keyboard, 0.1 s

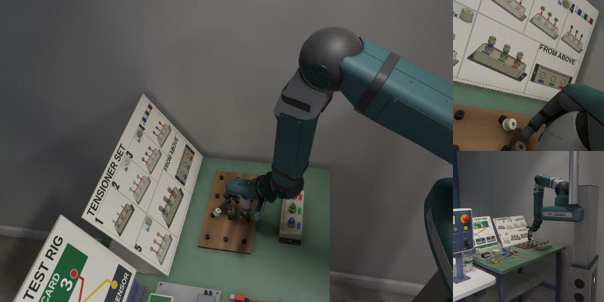R -33 898 581, -19 98 -7, -70 -8 71, 15, tips 15 25 125, 15 68 126, 6 44 74. Camera 1824, -5 75 66, 100 6 0

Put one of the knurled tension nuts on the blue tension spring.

> a3 f2 w6
